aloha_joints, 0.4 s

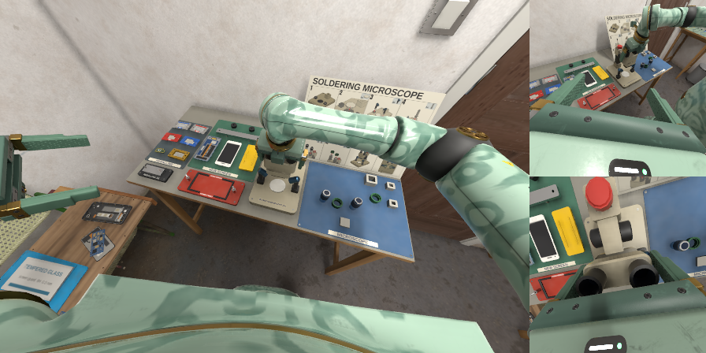R joints 83 12 -85 96 97 -115 -50, 496 -5 917, 28 -5 -96, -17 -98 0, 108. L joints -27 39 67 141 -89 91 -68, 301 331 1097, 60 -70 -38, -78 -62 -10, 110. Torso joints 307. Base. Camera 149 8 1331, 56 6 -82, 11 -99 0
[-0.470, 0.676, 1.177, 2.460, -1.553, 1.595, -1.186, 1.00, 1.456, 0.206, -1.484, 1.672, 1.698, -2.012, -0.870, 0.98, 0.307, 0.000, 0.000, 0.000]

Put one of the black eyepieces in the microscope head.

[-0.470, 0.676, 1.178, 2.460, -1.552, 1.596, -1.186, 1.00, 1.469, 0.206, -1.486, 1.684, 1.717, -2.021, -0.854, 0.98, 0.307, 0.000, 0.000, 0.000]
